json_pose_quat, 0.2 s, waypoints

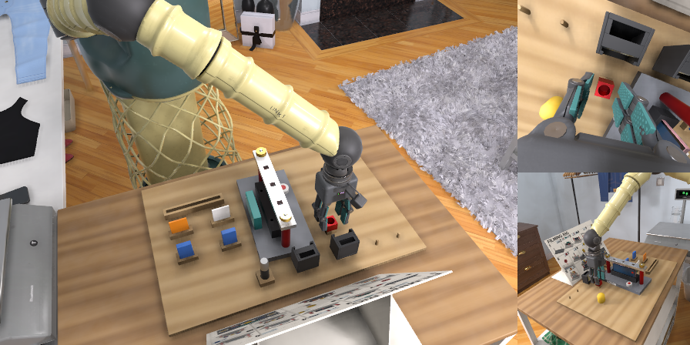R 806 84 70, 0 0 -100, -25 -97 0, 44. Base. Camera 1249 -379 894, -59 35 -73, 55 83 -4
{"arm": {"position": [0.806, 0.084, 0.070], "rotation": [0.001, -0.992, 0.126, 0.002], "gripper": 0.044}, "base": [0.000, 0.000, 0.000]}

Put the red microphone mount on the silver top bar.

{"arm": {"position": [0.806, 0.083, 0.055], "rotation": [0.002, -0.993, 0.120, -0.001]}}
